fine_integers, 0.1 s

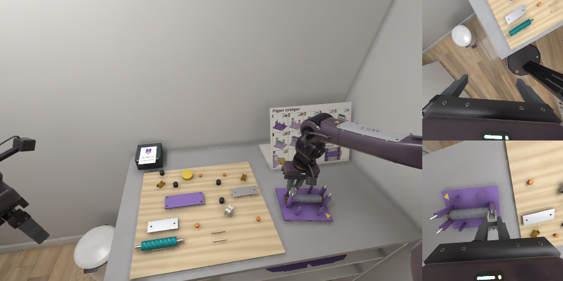R 478 -473 121, 1 0 -100, 35 94 0, 19. L 453 271 351, 0 0 -100, -71 -70 0, 110. Base. Camera 136 -28 741, 73 -25 -64, -32 -95 0
47821,-47342,12076,5520,30856,-16,1870,45315,27078,35079,28923,-12167,-44,11000,0,0,0

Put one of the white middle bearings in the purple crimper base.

47867,-47401,11952,5515,30850,-26,1265,45359,27013,35081,28924,-12168,-46,11000,-4,-9,-4
